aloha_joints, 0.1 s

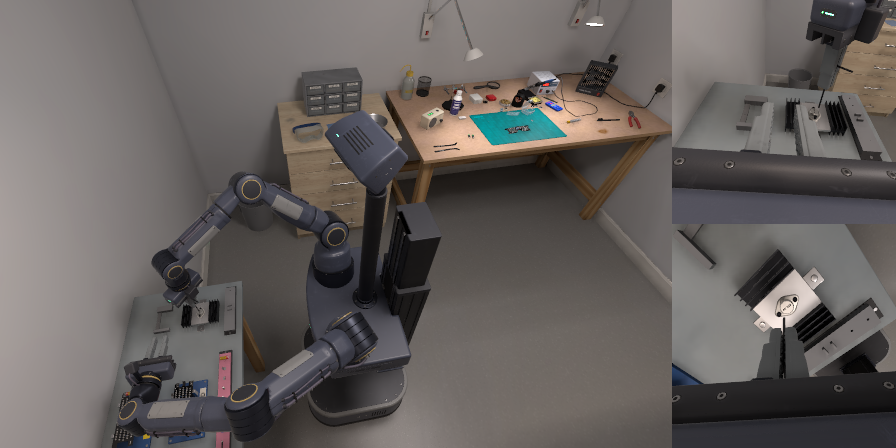R joints -14 49 15 70 -31 73 -106, 552 -43 109, 0 -1 -100, -61 -79 0, 2. L joints 24 62 32 57 28 74 74, 625 94 144, 1 -97 -25, -100 -1 0, 20. Torso joints 445. Base. Camera 179 595 1150, -11 -65 -75, -98 18 0
[0.424, 1.082, 0.565, 0.999, 0.487, 1.286, 1.290, 0.18, -0.241, 0.858, 0.257, 1.227, -0.545, 1.276, -1.847, 0.02, 0.445, 0.000, 0.000, 0.000]

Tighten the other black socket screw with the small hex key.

[0.424, 1.082, 0.565, 0.998, 0.487, 1.286, 1.290, 0.18, -0.198, 0.880, 0.347, 1.218, -0.609, 1.305, -2.252, 0.00, 0.445, 0.000, 0.000, 0.000]
